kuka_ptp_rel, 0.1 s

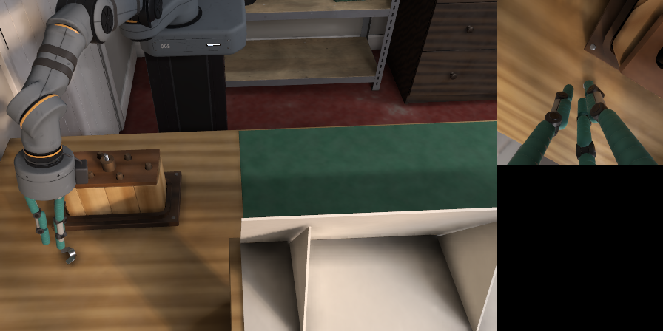R joints 28 -17 60 47 -27 73 -100, 739 -210 902, 17 -14 -98, -93 30 -21, 21. Torso joints 732. Base. Camera 1332 154 1718, -69 3 -73, 4 100 -1

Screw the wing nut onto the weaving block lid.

PTP_REL {A1 0.08, A2 -0.08, A3 0.31, A4 0.11, A5 0.14, A6 -0.51, A7 0.22}
